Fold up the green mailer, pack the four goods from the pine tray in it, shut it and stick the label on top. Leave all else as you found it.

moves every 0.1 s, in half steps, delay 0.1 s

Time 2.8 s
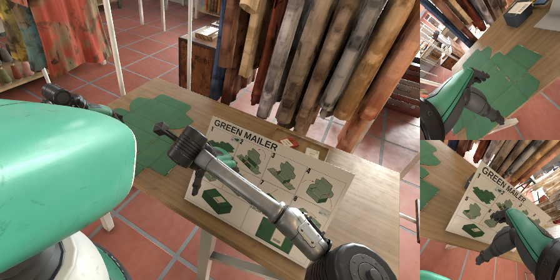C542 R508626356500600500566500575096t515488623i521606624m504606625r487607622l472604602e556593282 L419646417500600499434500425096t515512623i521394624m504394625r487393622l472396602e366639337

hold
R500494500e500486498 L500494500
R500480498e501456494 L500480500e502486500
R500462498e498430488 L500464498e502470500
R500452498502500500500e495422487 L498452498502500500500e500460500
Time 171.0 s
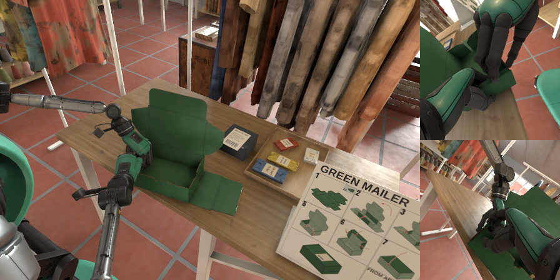C542 R444659388501586552489449585030t516530623i525582626m506568624r490541561l478540555e459623260 L445673403490599488406494534003t516463624i523445624m503444624r487445621l472446609e351602401

R508506498i500501500m500501500
R508496498t500497500m500502500
R508486498494502499500t500497500i499500500m500503500 Li496521489r501501500l502501499
R508476498492504500500t500499500i499499500m500501500
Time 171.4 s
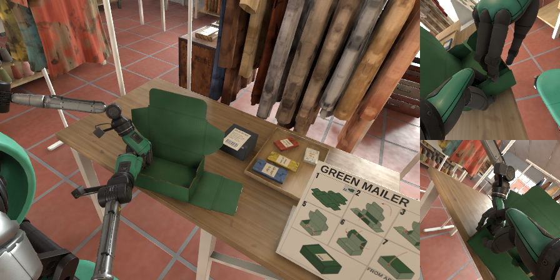C542 R444658387502588548489452587034t516528623i526585626m506570624r490541561l478540555e460622260 L445674404489599487406494534003t516463624i523445624m503445623r487445621l473446609e351602401

R509464496484506499500t500492500i499505500m500507500r500500501l500500501
R518456496474508501500t500491501i499502500m500506501r500500502l500500502
R526462499473506508500t500486501i499507500m500511501l501499503 Lt505466482i498520490l500499500
R536472505477502517500t499484501i499510500m500513501r500500502
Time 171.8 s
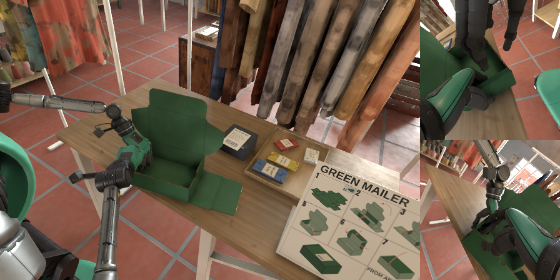C542 R447651386504592538493462592044t516522624i525588626m506575625r490541562l478540556e462622262 L445673403489599488406494534003t516463624i522445624m503445623r488445621l474446609e351602401

R543482510481502526500t499485500i499510500m500512500r500500502l500500502
R548490513484502534500i500504500m500508500 Li501518492l499500500
R550492514487500537500i500499500r500500502l500500501
R550492514487500537500i500497500
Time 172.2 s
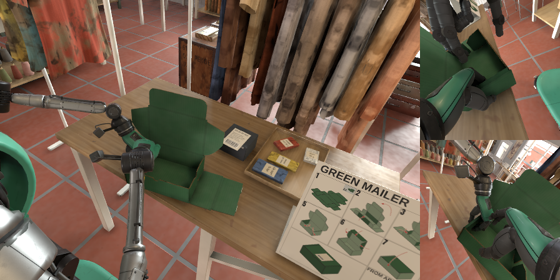C542 R455647387484596523500477597074t515504624i524597626m506590625r490541565l478539559e473619269 L445674403489599488406494534003t516463624i517445624m503445623r488445621l473445609e351602401

R550492514487500535500i500496500r500499501
R548494515487500535500i500496500
R548494515487502537500i500496500
R548494513487502537500
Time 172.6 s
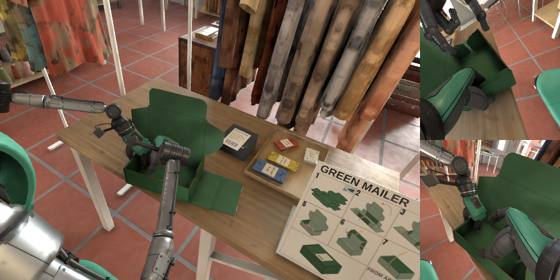C542 R465645390458590513505488599073t515503624i524592626m506590625r490540566l479539560e479615275 L445674403489599488406494534003t516463624i517445624m503445623r488445621l472445609e351602401

R548496513489502535500
R547498511491502535500t500501501m500499500 Lt504466482i503517492r500500501
R546502507497502535500t500501500i500499500
R547506502503504534500 Li501519491
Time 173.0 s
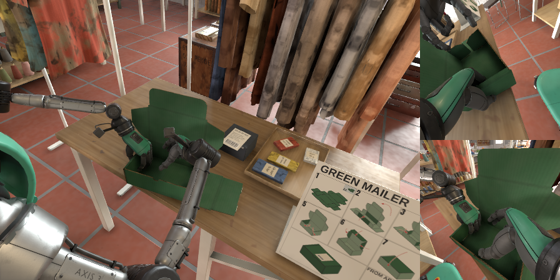C542 R473643392438578507507496600072t515503624i524591626m506590625r490540566l479539560e481614283 L445673404489599488406494534003t516463624i519445624m503445623r488445621l472445609e351602401

R546512497509506533500 Lt503466482i497520490
R545516491515508532500
R545518489517510533500
R547518490515510534500
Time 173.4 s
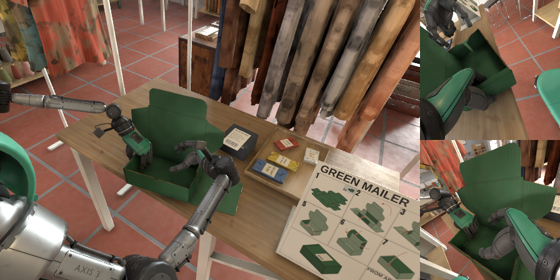C542 R483645391419556516514491599070t515504624i524590626m506590626r490540566l479539560e479617287 L445673404490599488406494534003t516463624i520445624m503445623r488445621l472445609e351602401

R545518491515510532500
R545518491515510532500
R545518491515510532500
R541520492514508530500
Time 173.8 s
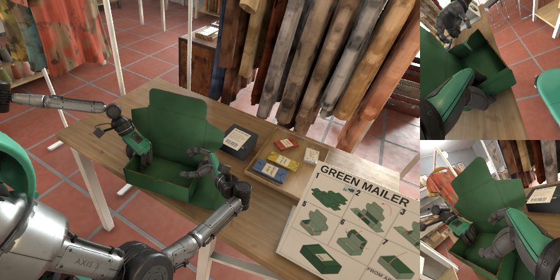C542 R493648389409532528524485596070t515504624i524590626m506590626r490540566l479539560e476619293 L445673404490599488406494534003t516463624i520445624m503445623r488445621l472445609e351602401

R530530496510506520500
R516536499507504513500t500504500i500499500m500497500
R508534498t500505500i500497500m500495500
R504530497i500497500
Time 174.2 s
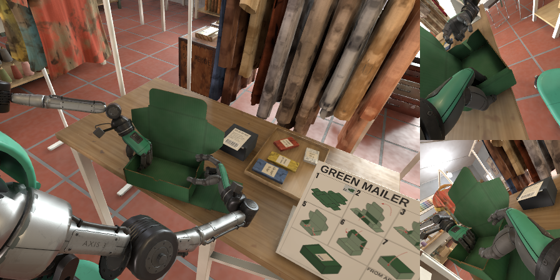C542 R498653388407516534531481593067t515506624i524589626m506588626r490540566l479539560e477615304 L445673404490599488406494534003t516463624i520445624m503445623r488445621l472445609e351602401

R502522498i500497500
R500514498t500502500i500501500
R498512498t498507500i500498500m500496499r500500499l500500499 Lt502466482m501506498
R500514498500500500500t496498500m500499500r499500500l501500500
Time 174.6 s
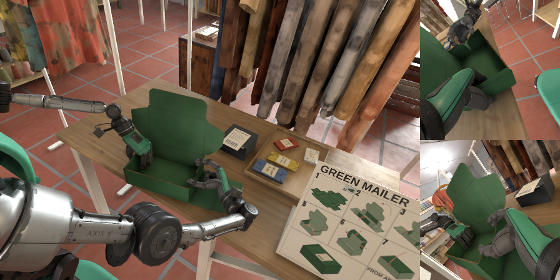C542 R498657388407516533530481593060t519511624i524587626m507585625r490540566l479539560e479612310 L445673404490599488406494534003t516463624i520445624m503445624r488445621l472445609e351602401

R500516498t494497500
R500516498500500498500t492495500m499501500r500500501l500500501
Rt489495500
R497514496t487494500
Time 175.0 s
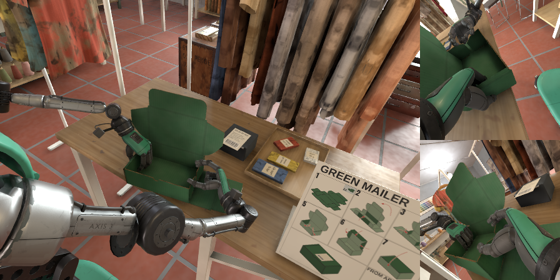C542 R498657387407516534531480593057t523513625i524585626m508584625r490540566l479539560e480609313 L445673404490599488406494534003t516463624i520445624m504444624r488445621l472445609e351602401

Rt486493499m498501500
Rt484493498
Rt483492498m497500500
Rt481491498
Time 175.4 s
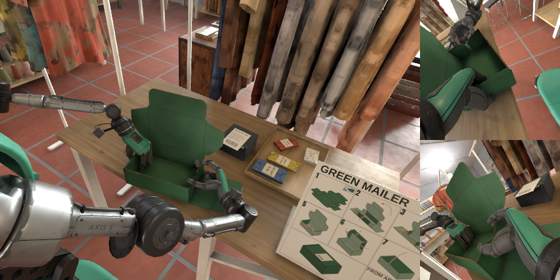C542 R498657387407516534530480593057t522513625i524585626m507585625r490540566l479539560e480610313 L445673404490599488406494534003t516463624i520445624m504444624r488445621l472445609e351602401

Rt480491498
Rt479490498
Rt478490498m498501501
R497518496t477490497 L498512500t501469484i499518491m501505498
Rt477490496 L500510500498498502500t499476489i499514493m501503499r500499501
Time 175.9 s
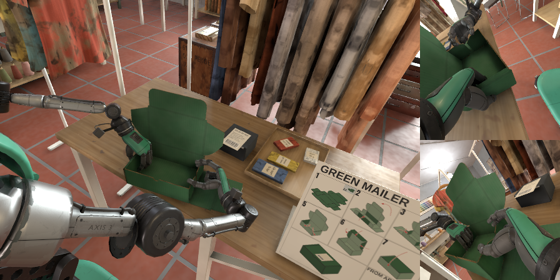C542 R498657388407516534530480593058t521512625i524585626m506584625r490540566l479539560e480609313 L445673404490599488406494534003t516463624i520445624m504444624r488445621l472445609e351602401

Rt476490496 L500506498498496502500t498481492i497512494m500502500r500498501
Rt475490496m498502500 L498504498t498484494i495510496m500501501
Rt489497500i500499500m499500500r500500499l500500499 L500502500496496499500t499487495i499508497m500501500
Rt494505500i500496500m500497499r500500498l500500498 L500498500495496497500t499489496i500506498m500501500l501500500
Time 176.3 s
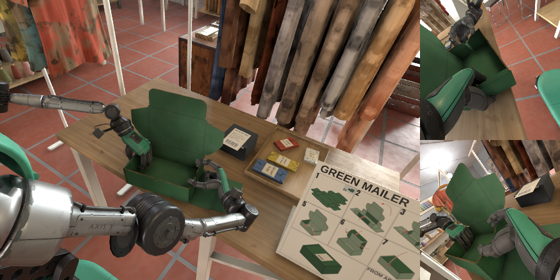C542 R498657388407516534530481593059t520510625i524585626m506583626r490540566l479539560e480609313 L445673403490599488406494532004t515463624i520444624m504444624r488443622l472445609e350602401

Rt495512499i500494500m500494499r500500497l501500497 L500496500496498493500t499490497
Ri500494499m499496499r500500497 L500494502496498489500t500491497i500505498m500501500r500501500
Rt492505499i500498499m499500500r500500497l501501497 L498492502494498489500
R496508501500500500500t491498500i500502500m499503501r500500497 L498492502494498489500t500492498
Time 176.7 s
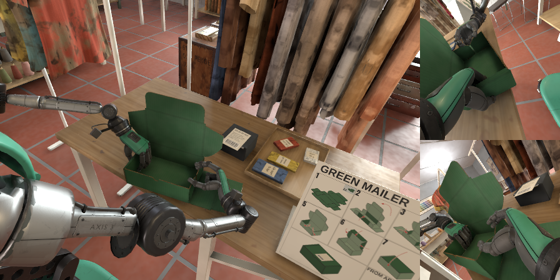C542 R498658387407517533530481593044t524519624i524579625m507578624r490540563l479539557e480609313 L445672403496599485405501531006t514464624i521444625m504443625r488443622l472444609e346603401

Rt491494501m499504501r500500497l500500498 L498494502495498487500i500505499l501501500
Rt491493501i500503501m499504501r500501498l500501498 L498494502495496487500t501493498
R498510498t491493500i500502500m499505500l500500499 L498494502496496489500i500504499
Rt491493500i500502500r499501501l500500501
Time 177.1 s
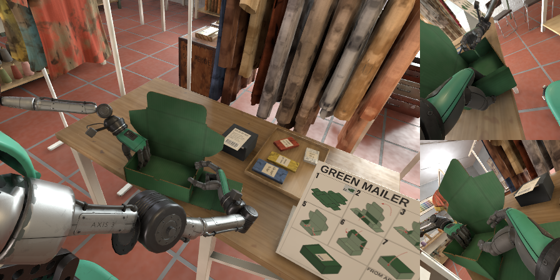C542 R498658387407516534530480593046t524519625i524581626m508578625r490540560l479540554e480608314 L445671403505598482405511529006t514464624i521443625m504443625r488443622l472442610e342605400

Rr499500502l500499502 L500498502499498496500
Rt491492500m499505501r500500503l500500502 Lm500501500
Rl500500502 Lt501492498
Rr500500502 L501498504
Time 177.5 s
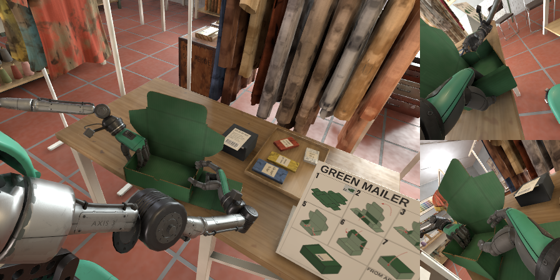C542 R498658387407516534530480593047t524519624i524583626m508579624r490540562l478540556e481608315 L445670403508598481405514528006t514464624i521444625m504443625r488443622l472442610e341606400

Rt491492500l501499501
Ri500501500r500500501l501499501 Lt502489497i499505498m500502499
Rr500500501 L502502502500498500500t503478491i499511495m500505497r500503499l500503499e501494506
Rl500500501 L504504501501498504500t505467484i499517492m501508496r500504498
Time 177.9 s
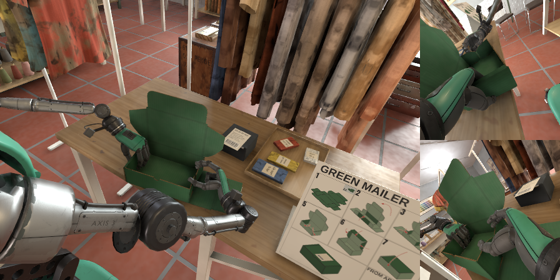C542 R498658387407516534530480593048t524518624i524584626m508579625r490540564l479539558e481608315 L445670403508598481405513529006t515464624i521444625m504443625r488443622l472442610e341606400

L504506501501498504500t505465482i499518492m501508496r500505498l501503499
L506506499501498504500m501508496l501503499
L508506498503498505500t506466482i501518492
L510506498503498505500
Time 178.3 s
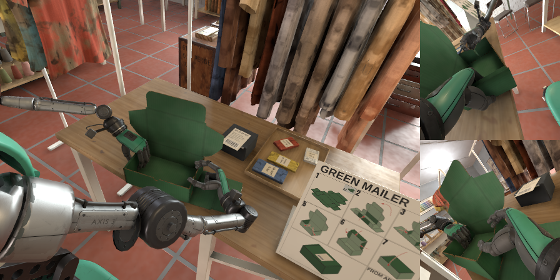C542 R498658387407516533530480593048t524518624i524584626m508580625r490540564l479539558e481607315 L445672403504598482405509528004t514463624i516445624m505444624r487444622l472443609e342604401

L507506496501500506500
L508506498502500508500
Rr500500501 L508506498502500510500
L508506498504500507500
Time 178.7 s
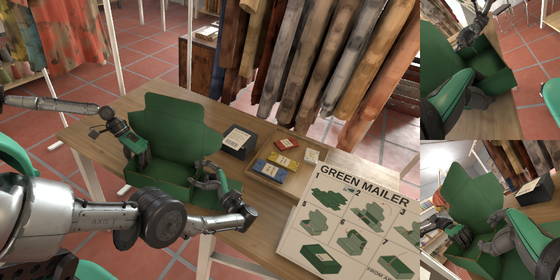C542 R498658388407516533530480593049t524518624i524584626m508580625r490540564l479539558e481607315 L445673403500599484404504529003t516463624i523446624m505445624r488445622l473444609e345604401

L508508498504500507500
L506510499502502510500
L506512499502502510500
L506514499502500508500t504464481m499506498l499500500
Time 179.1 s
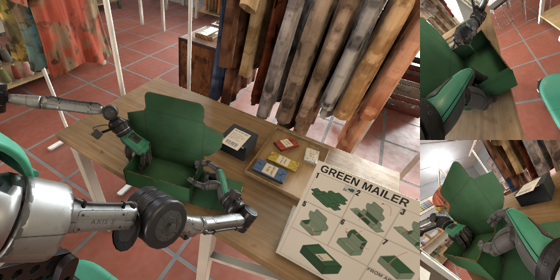C542 R498658387407516534530480593049t524518624i524584626m508580625r490540565l479539559e481607315 L445673403493599486405497530003t517464624i523446624m505445624r488445621l473445609e348602401

L505514497501500506500
hold
hold
hold
R502500500498498500500e490526471
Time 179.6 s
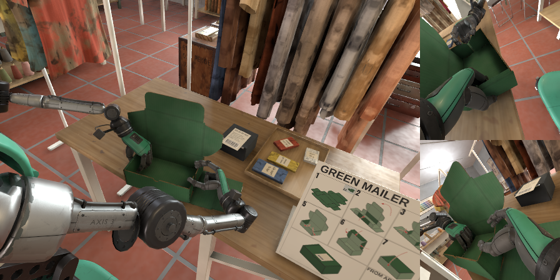C542 R498658387407516534530480593049t524518624i524584626m508581625r490540565l479539559e481607315 L445673403490599487405494530003t517465624i523447624m504446624r488446621l473445609e350601401

R500486502498496500500t491497501i500498500m499498501r500500501l500500501
R498466502500496500500t493498500i500496500m499497500
R496450503504498497500t497500500i500495500
R488456502508494488500t500503500i500499500 L500514498500500502500
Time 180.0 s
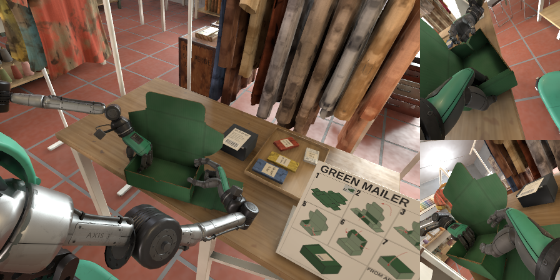C542 R497654388407517531528481594051t515515625i524582626m507580626r490540566l478539559e478614307 L446673403490599487405494530003t517465624i523447624m504446624r488446621l473445609e350602401

R478474502512490479500t501510499i500497500m500496500r500500498l501500498
R474488503515488472500t500499500i500499500m500500501r499500500l501500500
R474494503514488471500m500501500r500500501
R472496502514486469500t499495500r500500501l500500501 Li497517492r500501500
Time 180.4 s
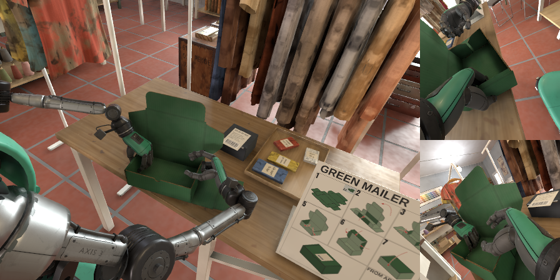C542 R493648388408528527518470594042t516521624i524579626m506576625r490540565l479539558e476618300 L446673402490599487405494530003t517465624i523447624m504446624r488446621l473445609e351601401

R470498502516486468500
R472498502516486468500 Li499516493
R472498502514486471500 Li503514494r501502500
R472498502514486471500
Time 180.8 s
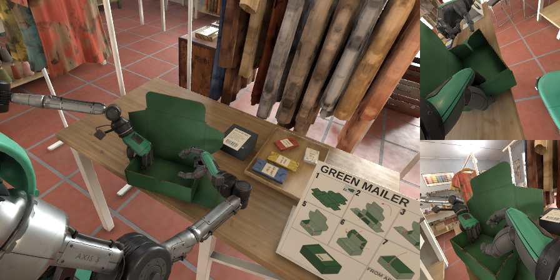C542 R487647387415547523500456590048t515516624i524579626m506578625r490540566l479539559e475619297 L446673402490599487405494530003t516464624i517446624m504446624r488446621l473445609e350601401

R470498502514486469500 Lt504464481i500516492
R470498502514486469500
R470498502516486468500
R470498502516486470500
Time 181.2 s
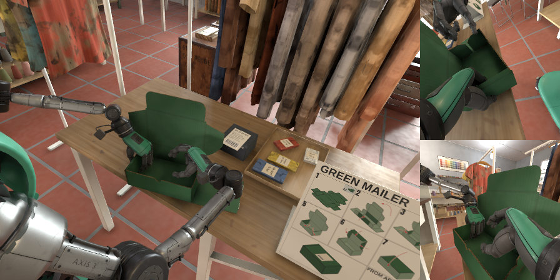C542 R481647387425562521482450585048t515516624i524579626m506578625r490540566l479539560e474621294 L446673402490599487405494530003t516464624i519446624m504446624r488446621l473445609e350601401

R470498502514486471500e500500480
R470500502514488469500
R469498500516486468500
R469498500516486470500
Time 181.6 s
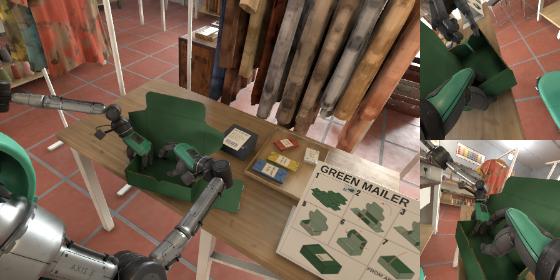C542 R474647388441578523459447574048t515516624i524579626m506578625r490540566l479539560e473621289 L446673402490599487405494530003t516464624i520446624m504446624r488446621l473445609e350601401

R469500500514486471500 Lt502464481r500501500
R469500500514486469500
R469498500514486469500
R469500500514488469500
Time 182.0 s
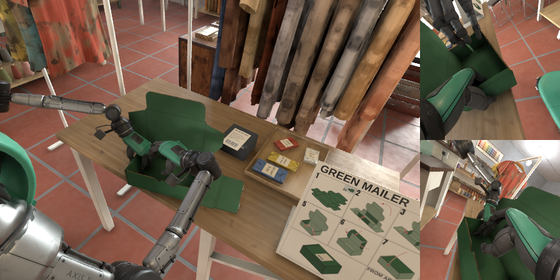C542 R468647387456586526441451564048t515516624i524579626m506578625r490540566l479539560e472622285 L446673402490599487405494530003t516464624i520446624m504446624r488446621l473445609e350601401

R467502501514488471500
R464506503513488475500
R459514508510490480500
R454524514506494489500
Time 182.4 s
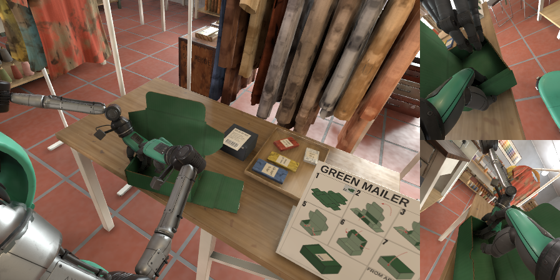C542 R460648388476591534424461552048t515516624i524579626m506578625r490540566l479539560e471622282 L446673402490599487405494530003t516464624i520446624m504446624r488446621l473445609e350601401

R454534516
R470534512
R486530509
R495518505
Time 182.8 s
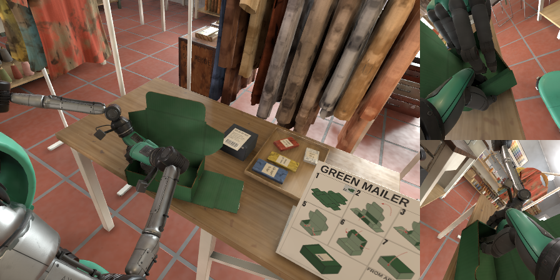C542 R451654390480591536421464549048t515516624i524579626m506578625r490540566l479539560e468624283 L446673402490599487405494530003t516464624i520446624m504446624r488446621l473445609e350601401

R500506502
hold
Ri500499500
hold
R504496501500498500500
R507492503
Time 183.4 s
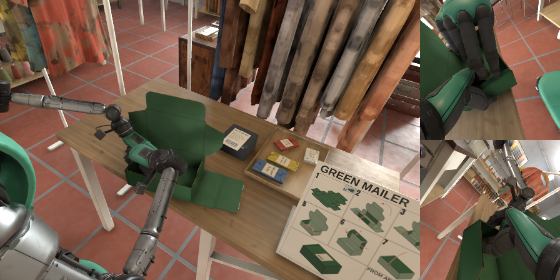C542 R450656391480591536421464549048t515516624i524579626m506578625r490540566l479539560e467625283 L446673402490599487405494530003t516464624i520446624m504446624r488446621l473445609e350601401

R509494502
R508502500
R506508501
R504512501
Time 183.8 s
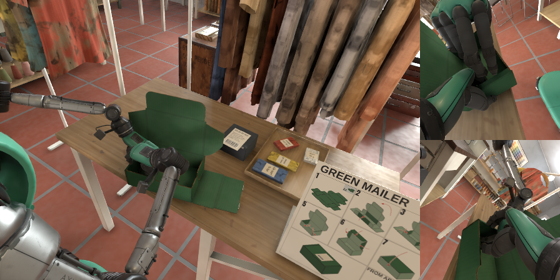C542 R452655391480591536420464548047t515516624i524578626m506578625r490540566l479539560e468624283 L446673402490599487405494530003t516464624i520446624m504446624r488446621l473445609e350601401

R502512502
R502516500 Lt501463481
R502520500
R500524502498498498500i500499500
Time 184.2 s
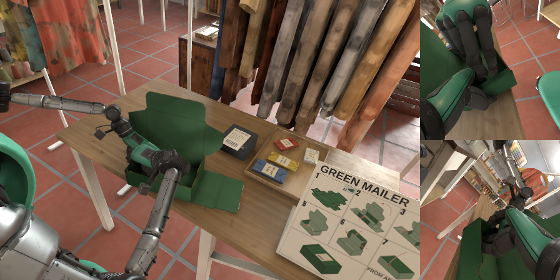C542 R452656390479591536420463548048t515516624i523579625m506578625r490540566l479539560e467625283 L446673402490599487405494530003t516464624i520446624m504446624r488446621l473445609e350601401

R500528502
R500532502i501497500
R498536502
R498538502i501494501
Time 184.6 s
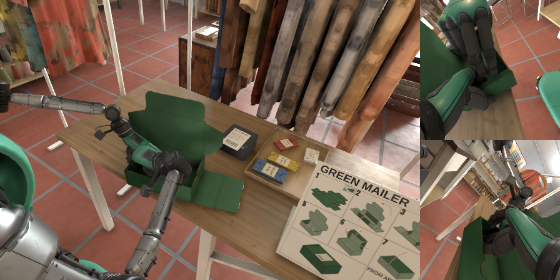C542 R452657390478590537420461546049t515516624i523582625m506578625r490540566l479539560e467625283 L446673402490599488405494530003t516464624i520446624m504446624r488446621l473445609e350601401

R498538502t501499500i501493501
Ri501491501
Ri500490501
Ri500489501
